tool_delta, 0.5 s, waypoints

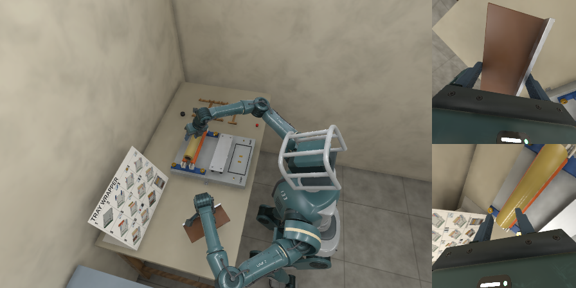R -187 1115 940, -41 91 11, 81 30 51, 48. L -99 1182 489, -1 100 0, -50 0 87, 90. Base. Camera 1334, -4 78 62, 100 5 0

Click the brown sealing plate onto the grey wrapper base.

R500500500 L500501498500500500491 B506455499
